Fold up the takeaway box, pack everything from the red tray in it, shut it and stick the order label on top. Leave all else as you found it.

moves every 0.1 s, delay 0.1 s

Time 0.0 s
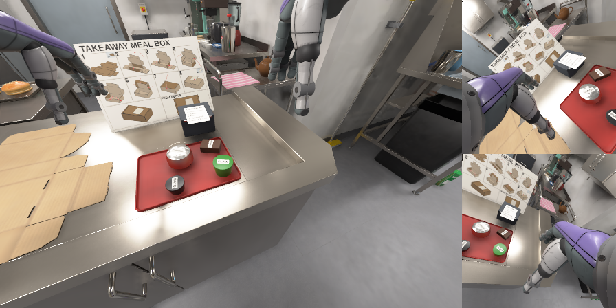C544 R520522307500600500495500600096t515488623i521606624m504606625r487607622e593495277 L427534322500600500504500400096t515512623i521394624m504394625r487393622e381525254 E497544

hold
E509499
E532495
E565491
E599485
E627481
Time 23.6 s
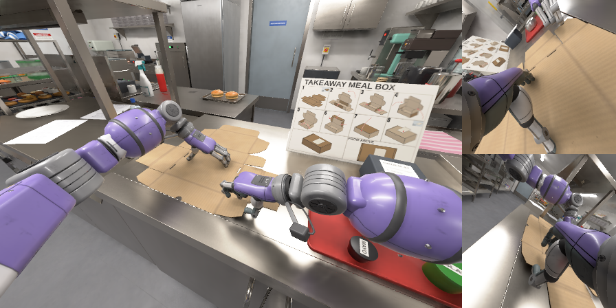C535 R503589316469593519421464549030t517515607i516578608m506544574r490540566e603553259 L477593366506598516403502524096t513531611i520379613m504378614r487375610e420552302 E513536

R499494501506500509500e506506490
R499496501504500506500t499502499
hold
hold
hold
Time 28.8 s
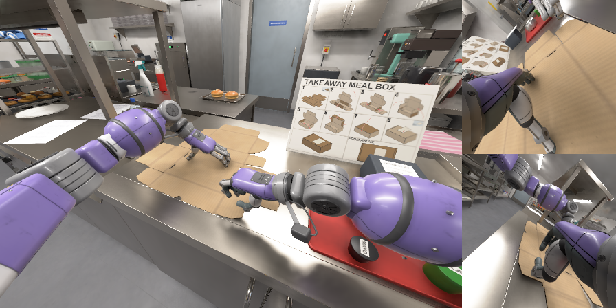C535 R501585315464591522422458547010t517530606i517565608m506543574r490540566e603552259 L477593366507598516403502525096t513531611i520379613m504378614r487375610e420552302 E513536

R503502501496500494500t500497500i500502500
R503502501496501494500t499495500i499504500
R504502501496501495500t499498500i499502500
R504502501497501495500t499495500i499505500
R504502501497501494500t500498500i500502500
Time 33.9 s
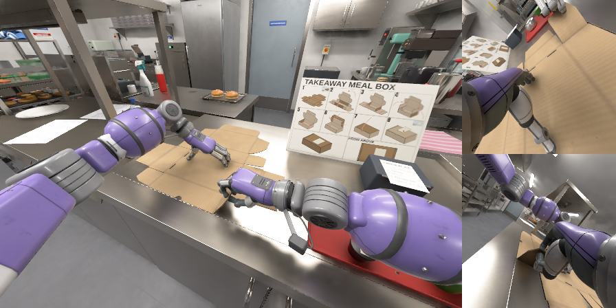C535 R497582316450581531430441541000t518541606i519555607m506543570r490540563e603559256 L477593366507598516403502525096t513531611i520379613m504378614r487375610e420552302 E513536

R500501504497499501500m500500497r500500497 L500510500
R503497510492499503500m500500497r500501497 L500513500
R505494515489500505500e501464513 L500515500
R508494520488501505500i505479484m500501498r500501497e500466512
R509495522488501505500e497487508
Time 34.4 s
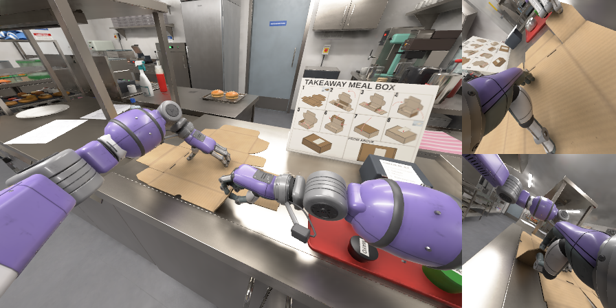C535 R498581318446581523432442546000t518541606i519555607m506544565r490541559e604551259 L478593366507598517403503524096t512531611i520379613m503378614r487375610e420552303 E513536

R510498523488501505500
R509500522488500506500m500501499r500501499
R509503523488500505500
R509506523487500505500
R508509523487501505500
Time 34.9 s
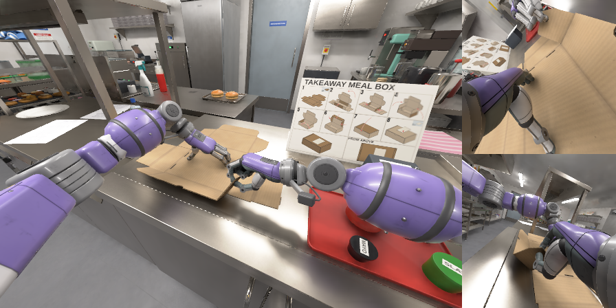C535 R501579325439579508437446556000t519541606i519555608m506545563r490542556e601553261 L478593366507598517403502524096t512531611i519379613m503378613r487375610e420552303 E513536

R506509518490501505500
hold
R501506505
hold
hold
R499504499505500496500
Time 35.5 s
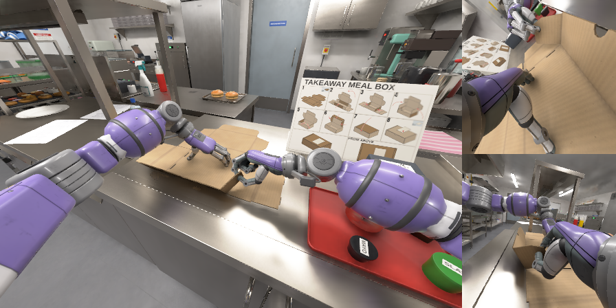C535 R504580331434575496441451564000t521541605i519555608m506545563r490542556e598558263 L478593366507598517403502524096t512531611i519379613m503378613r487375610e420552303 E513536

R499504493510499492500
R498503490513498490500e510483496
R498504489514498490500e509480497
R498504490514499490500t500522484i505478483r500501500e508478498 L499512500
R498504490514499489500 L499509500
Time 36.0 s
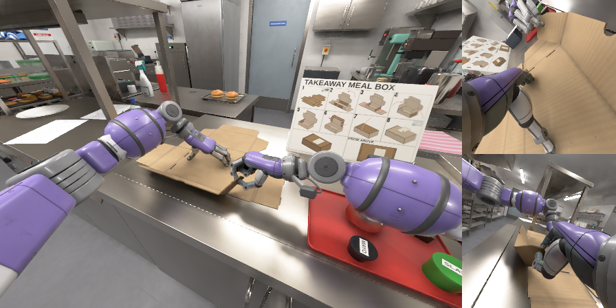C535 R503580327443582507434449555000t521541606i519555607m506545563r490542556e602551262 L478593366507598517403502524096t512531611i519378613m503378613r487375610e420553303 E513536

R498503489513498489500
R499503488512498489500t499517488i504483487
R503507485505499488500t499506496i501493496
R507510484497501486500t500500499i500499500
R510511484492502485500t500499499i500500499
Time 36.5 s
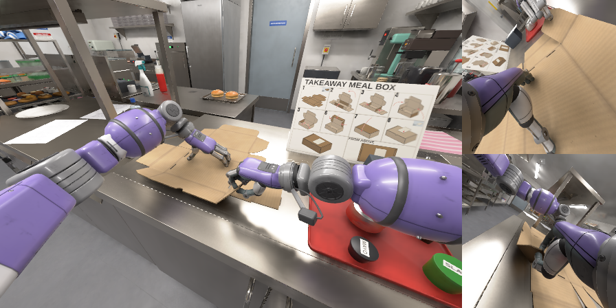C535 R503581321459588523424453544000t521541607i519556608m506545563r490543556e604541261 L478593366506598517403502524096t513530611i519378613m503377613r487375610e420552302 E513536

R512510485491502485500t500500498i500500499
R513510486491501484500t500500498i500499498
R513511487491500484500t499497499i500500497m500500501r500499501
R509514489491500486500t498490499i499508499m500499505r500498504 L499509500499501499500
R504515490493501489500t497486501i498516500m500500506r500497507e492490509
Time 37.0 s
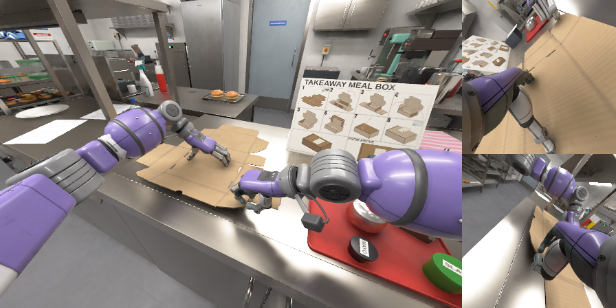C535 R510587312484598511416480551000t521537606i518559608m506545563r490543556e604536262 L477593366506598517403502524096t513530612i519378613m503377613r487375610e420552302 E513536

R496501490497507496500t497483500i498521499m500500506r500498507e497493504
R489485488501513502500t496489500i498518498m500500505r500499505 L499509499
R485478488504516504500t498493500i499508499m500499504r500500503
R484481489504517504500i500498501m500499503
R481487492503518503500i500494501r500500501
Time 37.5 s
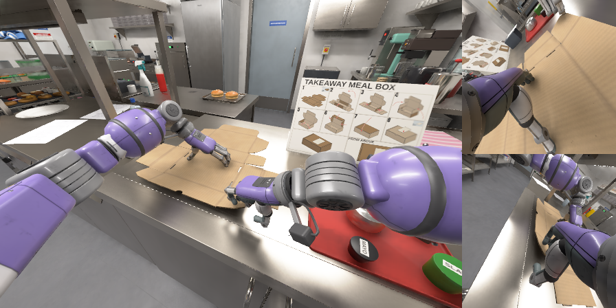C535 R508585306491599509424487564031t516518607i515583606m506544572r490540565e602533264 L478593366506598517403502524096t513530612i519379613m503377613r487375610e420552302 E513536

R479493495502518502500m500500501
R477496497502518502500
R476496497502518502500e465503527
R475498496502518502500
R473499496502518501500
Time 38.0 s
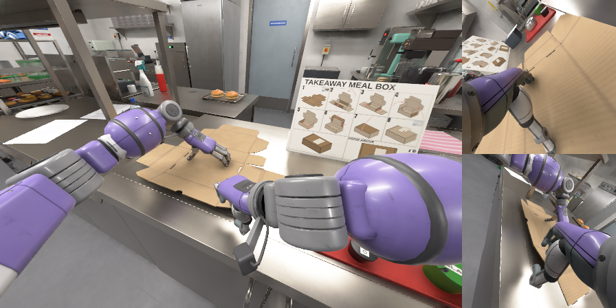C535 R499581303490598516446481582029t516516607i516578607m506544574r490540566e591536274 L478593366506598517403502524096t513530612i519378613m503377613r487375610e420552302 E513536

R468503494502519501500
R463506492502519501500
R460508490502518500500e429510521
R463507491502516500500e433507513
R476505495502511500500
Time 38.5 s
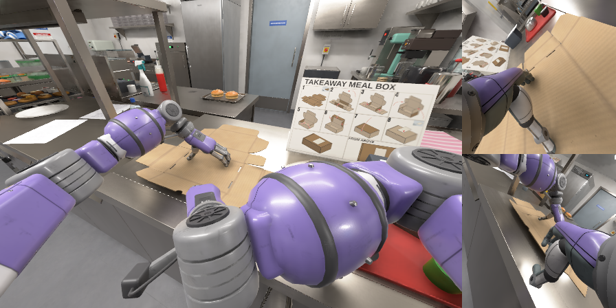C535 R481582300495597522478477595029t516516607i516578607m506544574r490540566e562541287 L478593366506598517403502524096t513530612i519379613m503377613r487375610e420552302 E513536

hold
R500501501
R501500501
Ri500500501
Rt514507503i500507504m500500505r500500502
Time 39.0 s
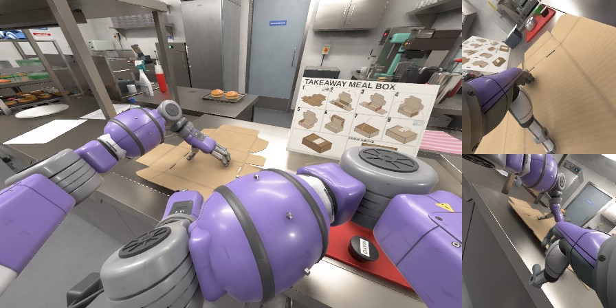C535 R475583298497597524488475596029t516516607i516578607m506544574r490540566e550542289 L477593366506598517403502524096t513530612i519379613m503377614r487375610e420552302 E513536

Rt539526501i501527509m498510532r500499516
Rt550546490i505550499m497553551r497525547
Rt538560474i507553486m498597528r493576546
Rt507560467i508532485m500596492r493597516
Rt491543473i507514489r496577482
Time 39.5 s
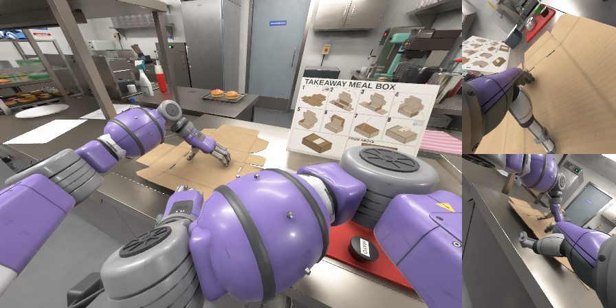C535 R475583298497597524487475596041t573571593i521635605m503619624r485589621e551542289 L478593366506598517403502524096t513530612i519379613m503377614r487375610e420552302 E513536

Rt486523485m501511492r500527486
Rt491505499i502499502m501490508r500505495
Rt493493511i502487512m501444522r501473516
Rt489485517i502480516m501403494r505422509
Rt480481516i502479515m501409452r507403469
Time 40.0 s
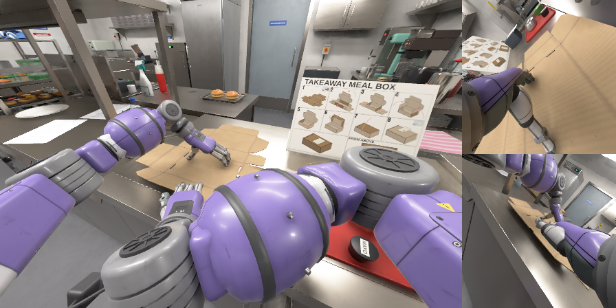C535 R475583298497597524487475596018t558600578i527637604m505629620r483632608e551542289 L478593366506598517403502524096t513530612i519379613m503377614r487375610e420552302 E513536

Rt478485511i501485509m498452439r505433443
Rt485491504r502479450
Rt494497500i500492504
Rt499498500m500500497r500501493
R499504502t500498500 L500510500
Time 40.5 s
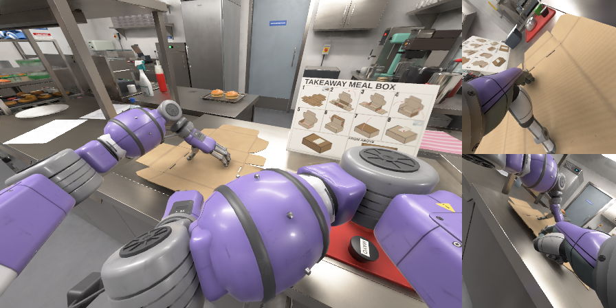C535 R475583298497597524487475596000t533580594i529612621m505540565r490537561e551542289 L478593366506598517403502524096t513530612i519379613m503377614r487375610e420552302 E513536

R495522509499503500500i500499500e495520497 L500512500
R491537517498505500500t500499500r500500499e491539493 L500515500
R496525523498504500500e499530494
R505499526499502500500e509506498
R509480528500505500500e508489502
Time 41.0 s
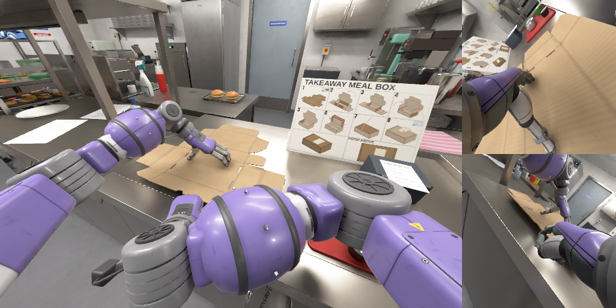C535 R473592305498597523492477597000t533578594i529609621m505540564r490537559e549552287 L478593366507598517403503524096t513531611i519379613m503378614r487375610e421552302 E513536

R508475527500508500500e501485503
R507479529500509500500i498503499e500487503 L499515500
R509484533500508500500i498504499e504482503
R512494535500507500500i498506498e507480502
R513502537500506500500e508487501
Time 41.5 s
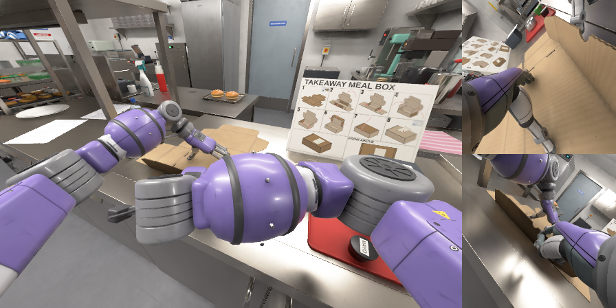C535 R477582318501597523503477597000t533578594i530605623m505540564r490537558e551545289 L478593366507598517403502524096t512531611i519379613m503378614r487375610e420552303 E513536

R512512534500505500500e507500499
R512521530500504500500i498508497e507509498
R511531526499503500500i498509497e505517497 L500517500t503492505i502504503
R508533520i499508497e505522496
R506526512498502500500e502516497
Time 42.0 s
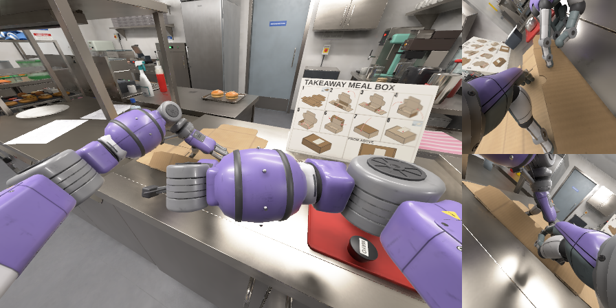C535 R482588331502597525508475596000t533578594i527610621m505540564r490537558e554545288 L477593366507598517403503525096t509530612i518379613m503378614r487375610e420553303 E513536

R505520509 Lt507493505i503503502
R505517509i501501500 Lt509495504i504502502
Lt509496503i504501501m502500501
Ri502499500 Lt509497503
Lt509497502i504500500
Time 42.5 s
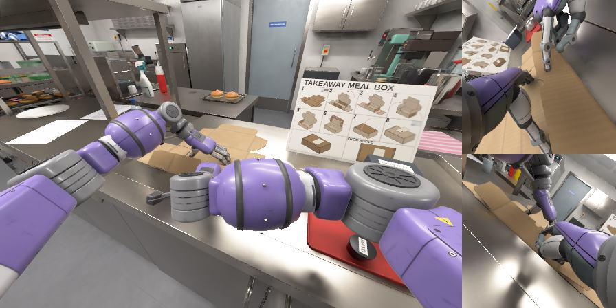C535 R482590332501595530508470595000t533578594i527614620m505540564r490537558e555549288 L478594367508598518403503525096t505530611i517378613m502378614r487375610e421553303 E513536

R505516509i502498501 Lt509498502m502499500
R505520510i502500500
R505525510i502499501 Lt509495504i502502502m502500501
R505524509i502497501 Lt510494504i502503502
Ri503495503 Lt511494505
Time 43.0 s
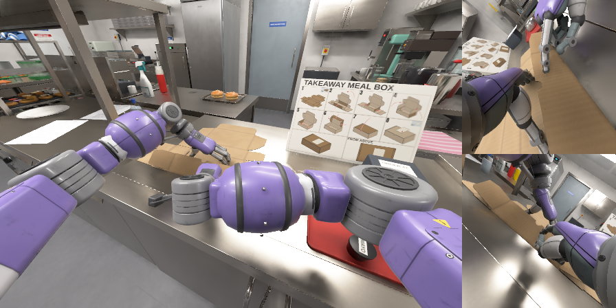C535 R482592333501595531509469595000t533578594i528620617m505540564r490537558e555550288 L478594367508598518403503525096t504531611i519377612m502375613r487375610e421553303 E513536

Ri503492504
Ri503490505 Lm502502501
R504514510i503488505
R504499510i503487506
R502481509i502486506 Lt511495504
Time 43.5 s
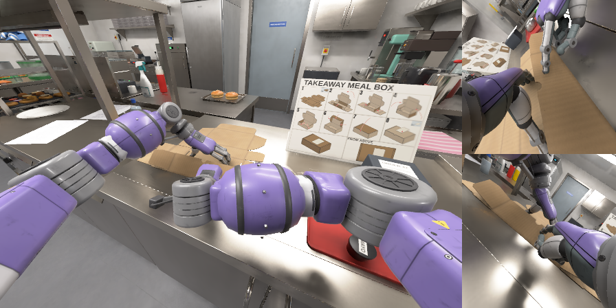C535 R482592333501595532509468594000t533578594i529618618m505540564r490537558e555550288 L478594367508598518403503525096t504531611i518377612m502376613r487375610e421553303 E513536

R499471497i501486505e497479504
R495467480i499492502e496479504
R496469467497497499500i499494502e500484502
R500475463499493499500i499496501e507489500 L499513499
R509480465501491500500i499505498e517490498 L499511499
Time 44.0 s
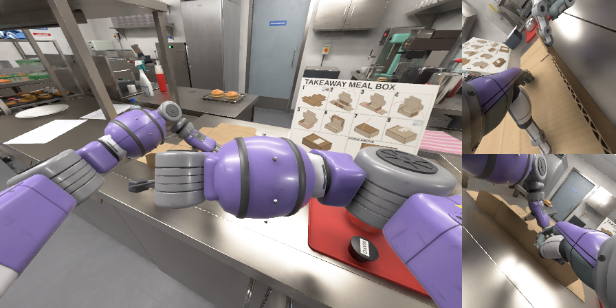C535 R482578326502597525508475597000t533578594i531601624m505540564r490537558e555542288 L478593366508598517403503525096t506531611i520377612m503376613r487375610e420553302 E513536

R519485470502492500500i498508497e526492496 L499508498
R531488479503493500500i499510497e537494492
R537489488503495500500e542495488 L499508499
R528494495
R511498499
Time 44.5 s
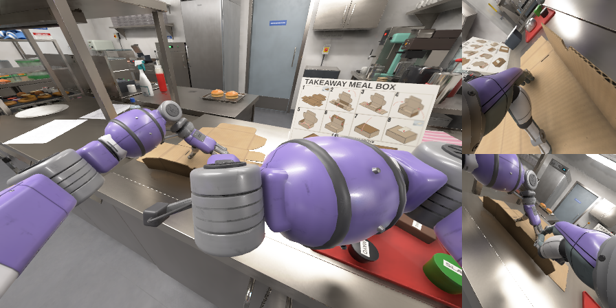C535 R494569312498595530495470595000t533578594i529610621m505540564r490537558e569538285 L478593366507598517403503525096t506531611i520377612m503376613r487375610e420553302 E513536

hold
hold
hold
Rt499493508i497500500m500501500
Rt497471524i493498501m501501503r500501501
Rt491442531i490497502m501501505r500501504
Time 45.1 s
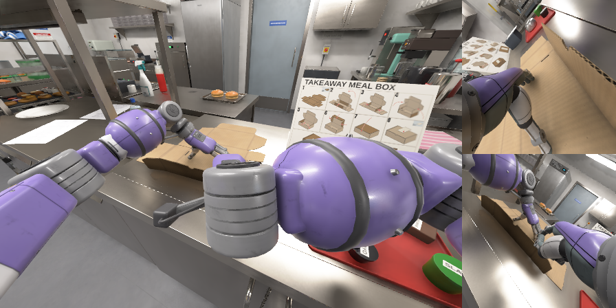C535 R495569312498596529495471595000t533577596i528610621m505540564r490537558e573538284 L478593366507598517403503525096t506531611i520377612m504376613r487375610e421552302 E513536

Rt487427521i491496502m501503508r500502506
Rt486440505i493497501m500503507r500502506
Rt490464496
Rt495484496
hold
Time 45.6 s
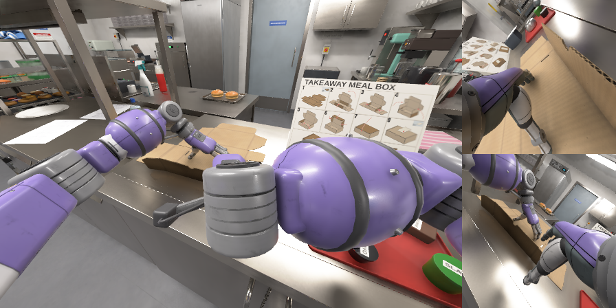C535 R495569312498596529495471595066t517494625i516606623m506543574r490540565e573538284 L478593366507598517403503525096t506531611i520377612m504376613r487375610e421552302 E513536

hold
hold
R503501503500501500500t500502501i500498501 L499494498
R506502506500503500500t500505502i500495502 L499482500499499500500
R508503507500504500500 L500481509500496499500
R508503506500504500500t500505501i500494501 L501491517500494500500t502504498i500497498m500498499
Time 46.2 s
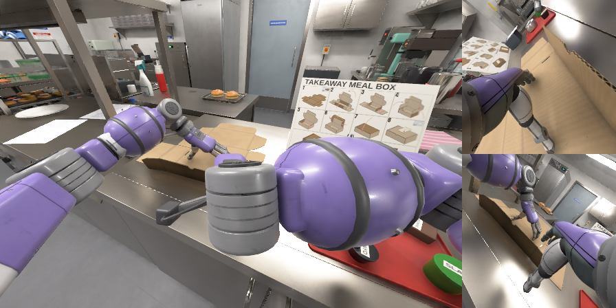C535 R496570312499596529496471595071t515489623i515605624m506544574r490540566e573538283 L478592365507598516403502525096t512528613i521379614m504377614r487375610e420551302 E513536

R508503506499503500500t500505501i500495501 L502506514499495500500
R508503507499503500500t500512502i500488502m500500497r500500498 L501515507
R507502507500503500500t500503500i500498500m500500501r500500501 L500520501i500499500
R507502506500504500500t500502500i500497500m500500501r501500500 L500519500
R507503506500504500500t500509501i500490501m500500498r500501498 L500513500
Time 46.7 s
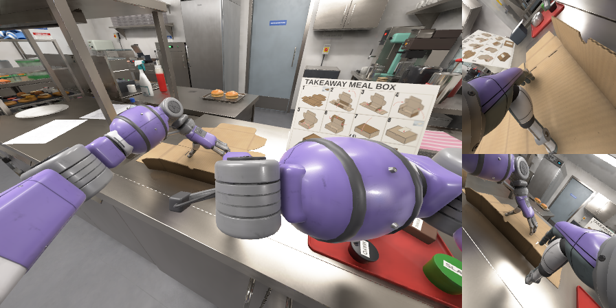C535 R501571316501596529502471596052t516501626i515592627m506544573r490540565e575539282 L478593370506599516402503519096t515531612i521376612m504376613r487375610e425551304 E513536

R508504507499503500500t500500499i500500499m500500501r500500501
R508504508499503500500i500502499m500500501r500500501 Lt501498501
R508503508500503500500t500496498i500504498 Lm500500501
R507502508500504500500t500501499i500498497 Lt501497502i501501500
R507502508500504500500t500504498i500496496
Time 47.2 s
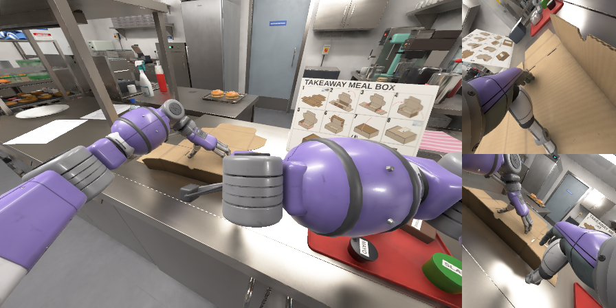C535 R505572319502596528508472596052t516501625i515591626m506544574r490540566e577540282 L478594371506598517402502519096t514533610i521376612m504375613r487375610e425552304 E513536

R507503508499504500500t500506494i500495493e503498499
R507504508499503499500t500508498i500496501e504498499 Lt502496503
R506505507500502499500t500512500i501489500m500500497r500500498e503499499 Lt502495503i501500501m500501501
R504508506500502500500t499499498i500497492m501500500r499500500
R503510505t499498493i499501492m500500501r500500501 Lt502495504
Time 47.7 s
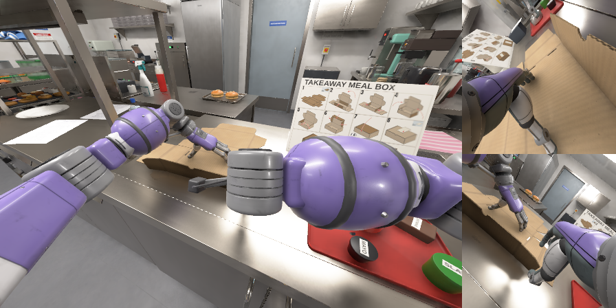C535 R509574323505596527514472595037t516511622i515583623m506544574r490540565e578540281 L478593371505598517402502519096t514533610i521376612m504375613r487375610e425552304 E513536

R502512505t499499490i499503492r500500501 Lm500501502
R501512505t500502492i501498493 Lm500502502
R501513504t501504493i501496494 Lt502495503
R501513504t501505494i501496496
R501513504i501496499
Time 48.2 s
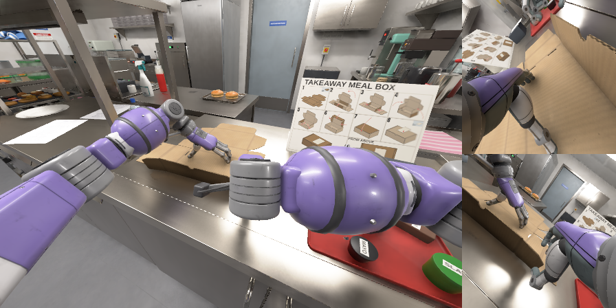C535 R509579324504596527515472595033t515513611i516579609m506544574r490540566e579543281 L478593371506598517402502519096t515532611i521376612m504375614r487375610e425552304 E513536

R501513505t501505498i501495500 Li500501500
R501512504t501504499i500498500
R500508503t500505499i500496499m500500499r500500499
Rt500501500i500499500m500500499r500499500 Li500501501
Rt500501500i500497500r500499500 Lm500503501
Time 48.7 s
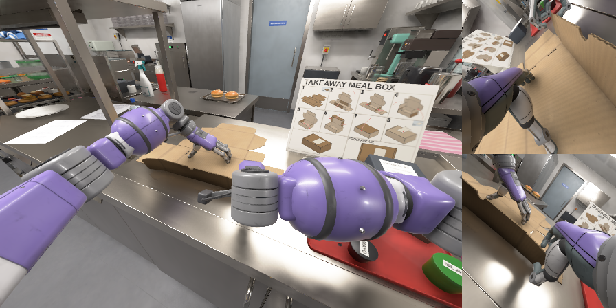C535 R510585326504596527515472595023t516520606i517573607m506544574r490540566e580546280 L478593371506598517402502519096t515532611i521376612m504375614r487375610e425552304 E513536

Rt501505499i501493498m500500497r500500498
Rt501511497i502489496r500500497
Rt501503501i500498501m500500501r500501501
Rt501501502i500498503m500500503
Rt500499502i500498503
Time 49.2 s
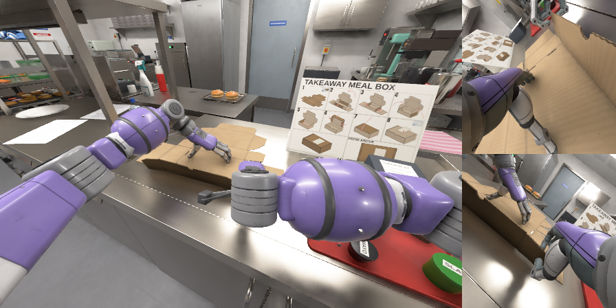C535 R510585326504596527515472595010t517528605i518564605m506544572r490540564e580547280 L478593371506598517402502519096t515532611i521376612m504375613r487375610e425552304 E513536

Rt500502500i500496500
Rt500504500i500495500
Rt500505500i500495500
Ri501495500
Rt500503500i501495500
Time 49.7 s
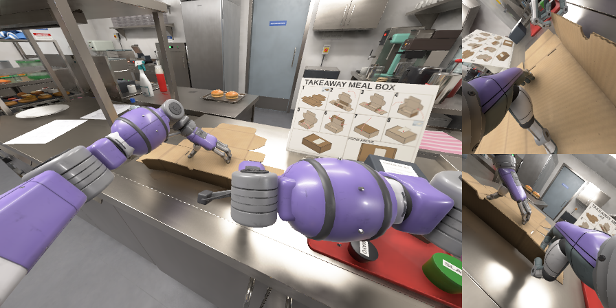C535 R510585326504596527515472595007t517530607i518561608m506544574r490541566e580547280 L478593371506598517402502519096t515532611i521376612m504375613r487375610e425552304 E513536

Rt500503500i501495500
Rt500503500i500495500
Rt500503500i500495500 Lm501504501
Rt500503500 Lm501504502
Rt500499499i500499499 Li501501500
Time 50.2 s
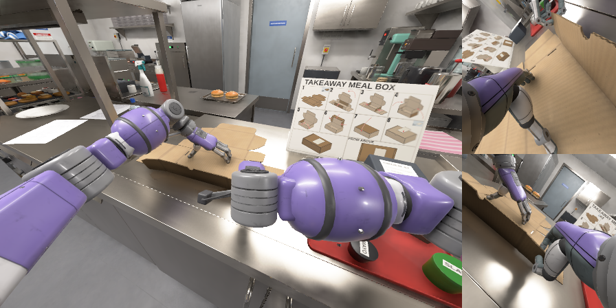C535 R510585326504596527515472595000t517536607i519553609m506544574r490541566e579547280 L478593371506598517402502519096t515533611i521376612m504375613r487375610e425552304 E513536

Rt501505496i502494495m500500499r500500498
Rt502511493i503489492m500500497r500500497
Rt502515491i503486490r500500497 Lt502494504
Rm500500497r500500497
Rt501515491i503486490m500500497r500500497 Li500501501
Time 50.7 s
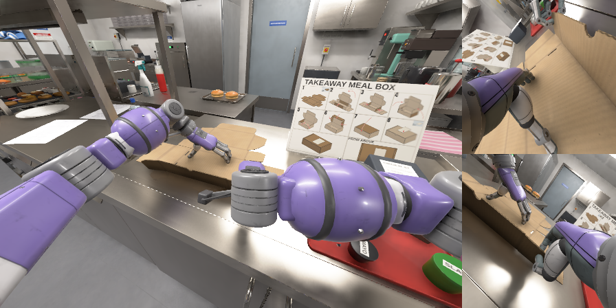C535 R510585326504596528515472595000t518536606i519551608m506544572r490541563e580547280 L478593371506598517402502519096t515533611i521376612m504375613r487375610e425552304 E513536

Rm500500497r500500497
Rm500500497r500500497
Rm500500497r500501497
R500500501499498500500
R501499505497492500500t502515491m500500497r500501498e510492496
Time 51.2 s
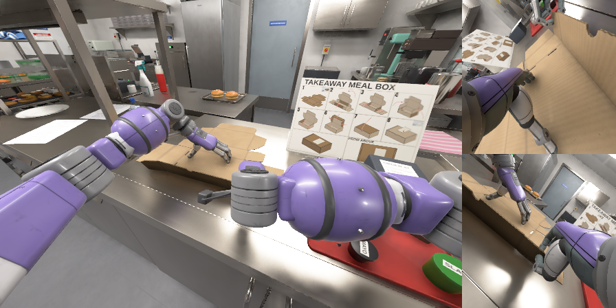C535 R510585326504596528515472595000t518537606i519552608m506544567r490541558e579547280 L478593371506598517402502519096t515532611i521376612m504375613r487375610e425552304 E513536

R502498510494486500500
R503497513492482500500 Lm500504503
R502498513492481499500m500501498r500501499 Li500501501
R501498514493481499500
R500499514493481499500 Lm500504502
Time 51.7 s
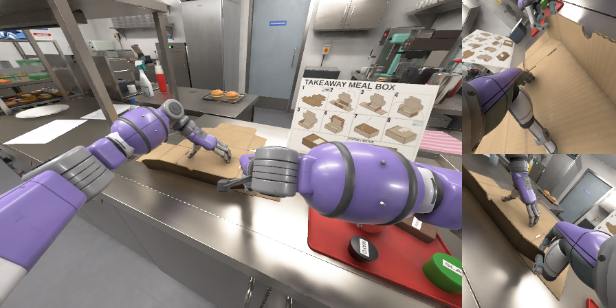C535 R511584330500598519493481598000t518537606i519552608m506544564r490542556e586543277 L478593371506598517402502519096t515532611i521376612m504375614r487375610e425552304 E513536

R499499515494481499500
R497499516495480499500e503491499
R495499516496480499500e500491501
R493500515496481499500
R492500514497481499500
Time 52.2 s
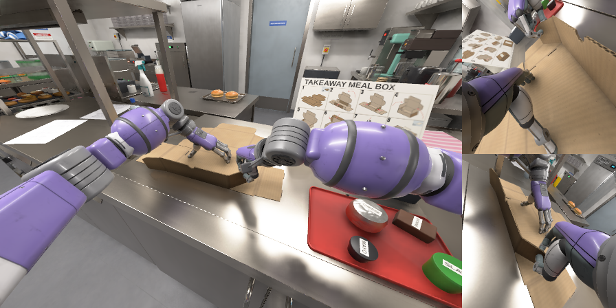C535 R510583337497600508457491590000t518537606i519551608m506545563r490543556e588539276 L478593371506598517402502519096t515532611i521376613m504376614r487375610e425552304 E513536

R491501513497480498500
R490501513498480498500
R489501512498480498500
R488502510499481499500 Lm500504501
R487502507499481500500
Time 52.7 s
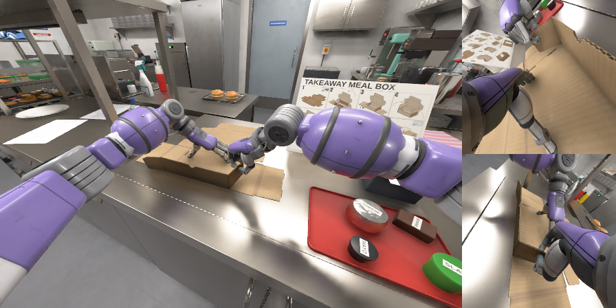C535 R506582342498600503431496573000t517537606i519551608m506545563r490543556e583538279 L478593371506598517402502519096t515532611i521376613m504376614r487375610e425552304 E513536

R485502506500481500500 Li500501500
R484502505500481499500
R484503503500481499500
R483503501499481500500 Lm500504502
R483504499499480500500e478501508
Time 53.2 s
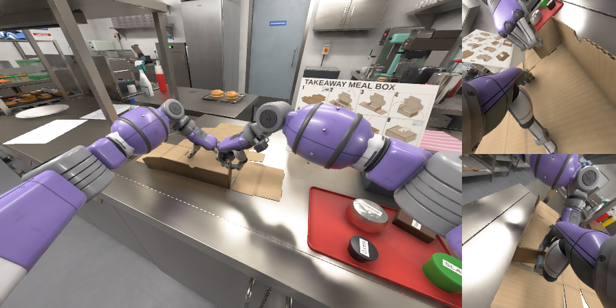C535 R499582345497600502411496545000t516537606i519552608m506545563r490543556e574541283 L478593371505598517402502519096t515532611i521376612m504376613r487375610e425552304 E513536

R482504496500480499500e478501507
R483505493500481499500 Li500500501
R484505492500483499500
R489505494500488499500 Lm500504503
Li500501500
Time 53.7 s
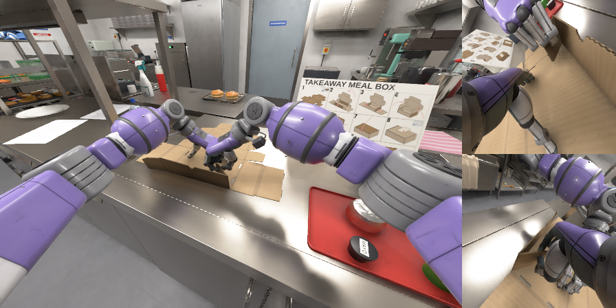C535 R489583342496600501401496510000t514536606i519552609m506545563r490543556e563542287 L478593371505598517402502519096t515532611i521376612m504375613r487375610e425552304 E513536

Lt502494504
Rt507516492i503485488
R501503502499502500500t506512494i502488491
R507502505499508500500t502504498i501496497
R515500508500515499500t500499500i500501500
R521499508500519499500t500498500 Li501501501
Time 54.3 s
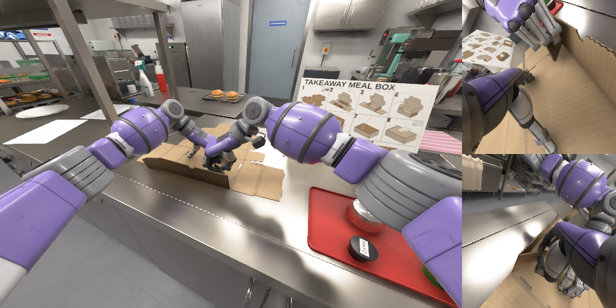C535 R490583342496600500401496511000t514536606i520552609m506545563r490543556e563542287 L478593371506598517402502519096t515532611i521376612m504375614r487375610e425552304 E513536

R522498506500518500500t499497501i499503501
R522497503500516500500t500497500i500503500
R521494501500513500500t500495500i499507500m500500502r500499502e524491491
R515480500500508500500t501490501i498513499m500499506r500499505e517483494
R510465501500504500500t503497501i499505500m500498507r500499505 Lm500505501
